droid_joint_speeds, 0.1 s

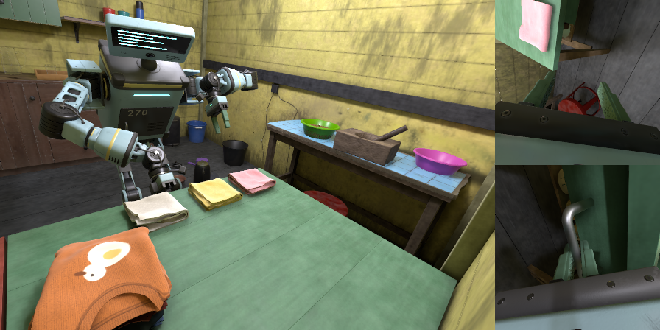R joints 115 28 -107 88 25 -56 1, 701 -144 692, 77 0 -64, 64 0 77, 12. L joints 144 44 -96 126 70 -82 -7, 533 163 910, 58 -1 -82, -82 1 -58, 68. Torso joints 271. Base. Camera 1351 -446 1203, -66 63 -41, 65 75 12

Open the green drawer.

[-0.03, 0.14, 0.01, 0.37, -0.14, -0.22, 0.12, 1.00, 0.00, 0.00, 0.00, 0.00, 0.00, 0.00, 0.00, 0.38, 0.000, 0.000, 0.000, 0.00]
